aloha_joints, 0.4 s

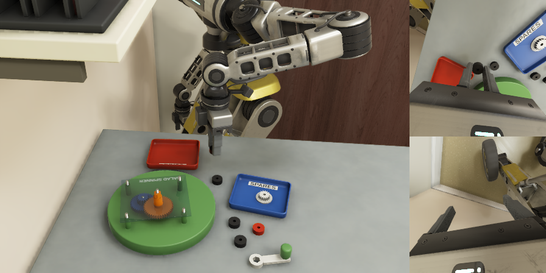R joints -42 9 -1 83 9 -41 0, 42 -272 459, 0 0 -100, 0 100 0, 110. L joints 50 108 -60 133 -87 75 16, 254 399 907, 0 0 -100, 20 98 0, 24. Torso joints 377. Base. Camera 660 1136 1532, -37 -73 -58, -89 45 0
[0.865, 1.889, -1.054, 2.318, -1.527, 1.315, 0.282, 0.22, -0.729, 0.161, -0.024, 1.443, 0.162, -0.712, 0.004, 1.00, 0.377, 0.000, 0.000, 0.000]

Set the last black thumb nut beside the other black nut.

[0.781, 1.828, -1.157, 2.289, -1.668, 1.183, 0.009, 0.00, -0.729, 0.161, -0.024, 1.442, 0.162, -0.711, 0.004, 1.00, 0.377, 0.000, 0.000, 0.000]
